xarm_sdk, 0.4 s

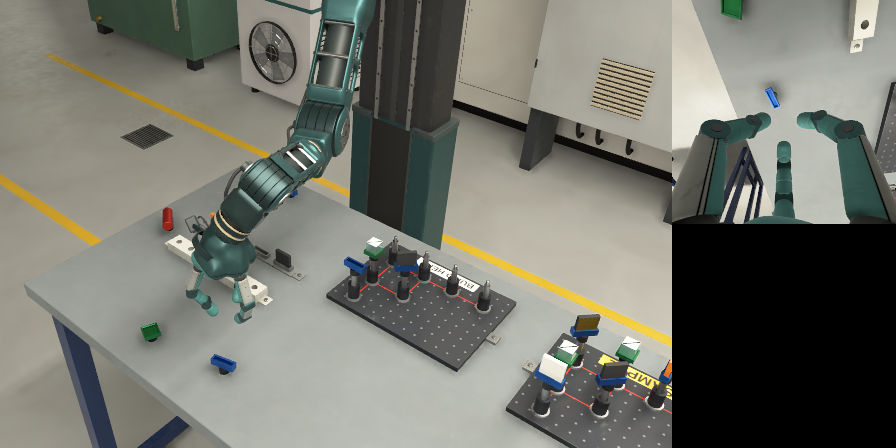R 561 128 993, -1 0 -100, -78 63 1, 37, tips 0 -27 152, 23 13 152, -23 14 153. Base. Camera 1097 783 1768, -63 -51 -59, -64 77 2
arm.set_servo_cartesian([560.9, 127.9, 992.6, 179.4, -0.4, -128.8])
arm.set_gripper_position(213)
arm.move_thumb(0.0, -26.8, 152.0)
arm.move_index(23.1, 13.3, 152.2)
arm.move_middle(-23.4, 13.5, 152.6)
base.move(0.0, 0.0, 0.0)

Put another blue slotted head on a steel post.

arm.set_servo_cartesian([587.5, 124.1, 992.5, 180.0, 0.0, -135.3])
arm.move_thumb(0.0, -26.7, 152.0)
arm.move_index(23.3, 13.5, 152.1)
arm.move_middle(-23.4, 13.8, 152.5)
base.move(0.1, 0.0, 0.0)
